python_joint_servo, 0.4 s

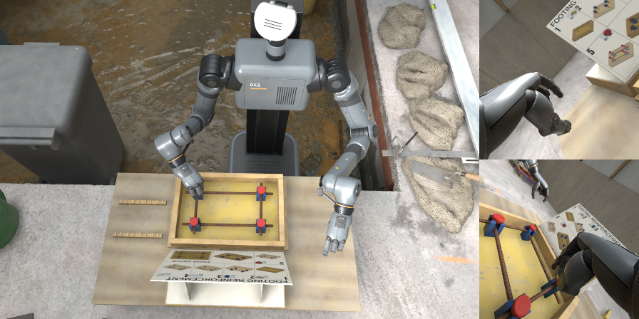R joints -6 12 18 141 53 -91 -32, 453 -264 346, 28 15 -95, 70 64 31, 0, tips 24 44 81, 24 47 124, 6 44 75, -13 40 67. L joints 14 36 -19 115 16 -57 21, 637 212 336, 39 0 -92, -89 27 -38, 33, tips 16 -12 123, 27 -80 125, 6 -44 75, -13 -40 67. Torso joints 584. Base. Camera 948 -73 1609, -45 -3 -89, -4 100 -1
right.servo_j([-0.106, 0.207, 0.311, 2.463, 0.926, -1.581, -0.556])
right.gripper.move(0.000)
right.move_thumb(0.024, 0.044, 0.081)
right.move_index(0.024, 0.047, 0.124)
right.move_middle(0.006, 0.044, 0.075)
right.move_ring(-0.013, 0.040, 0.067)
left.servo_j([0.253, 0.621, -0.326, 2.002, 0.283, -0.996, 0.365])
left.gripper.move(0.033)
left.move_thumb(0.016, -0.012, 0.123)
left.move_index(0.027, -0.080, 0.125)
left.move_middle(0.006, -0.044, 0.075)
left.move_ring(-0.013, -0.040, 0.067)
torso.move(0.584)
base.move(0.000, 0.000, 0.000)

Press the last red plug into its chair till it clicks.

right.servo_j([-0.090, 0.239, 0.497, 2.354, 0.916, -1.489, -0.566])
right.move_thumb(0.024, 0.044, 0.080)
right.move_middle(0.006, 0.043, 0.075)
left.move_thumb(0.017, -0.012, 0.123)
